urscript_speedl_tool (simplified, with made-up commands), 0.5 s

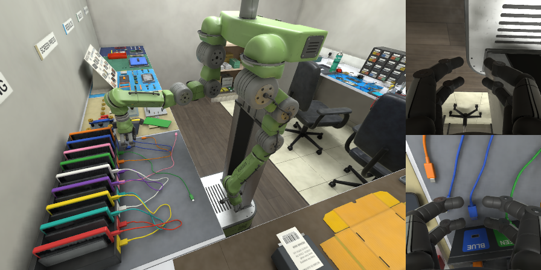R -346 638 704, 5 100 -2, 21 -3 -98, 24, tips 18 -20 130, 18 20 130, -18 23 131, -18 -20 130. L 246 1033 600, 25 96 9, -35 0 94, 30, tips 18 23 147, 18 -23 147, -18 -23 147, -18 23 147. Base. Camera 1495, 3 63 78, 100 -4 0

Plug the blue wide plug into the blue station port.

right: speedl(in_tool([0.005, 0.001, -0.007, 0.05, -0.13, 0.00]), a=5)
right: rq_move(206)
right: set_thumb([0.000, 0.000, 0.000])
right: set_index([0.000, 0.000, 0.000])
right: set_middle([0.000, 0.000, 0.000])
right: set_ring([0.000, 0.000, 0.000])
left: speedl(in_tool([0.000, 0.000, 0.000, 0.00, 0.00, 0.00]), a=5)
left: rq_move(194)
left: set_thumb([0.000, 0.000, 0.000])
left: set_index([0.000, 0.000, 0.000])
left: set_middle([0.000, 0.000, 0.000])
left: set_ring([0.000, 0.000, 0.000])
set_base([0.000, 0.000, 0.000])
